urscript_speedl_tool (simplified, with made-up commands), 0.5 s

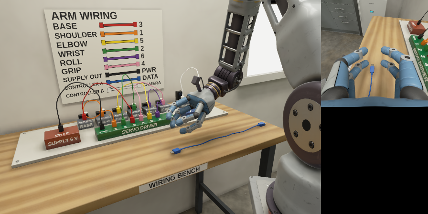R 41 275 619, -75 45 -49, -57 -6 82, 29, tips 18 -22 147, 18 23 147, -18 23 147, -18 -23 147. Camera 376, -1 34 94, 100 4 0

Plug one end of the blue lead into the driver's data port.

speedl(in_tool([-0.035, -0.006, 0.018, -0.07, 0.11, 0.16]), a=5)
rq_move(195)
set_thumb([0.000, 0.000, 0.000])
set_index([0.000, 0.000, 0.000])
set_middle([0.000, 0.000, 0.000])
set_ring([0.000, 0.000, 0.000])
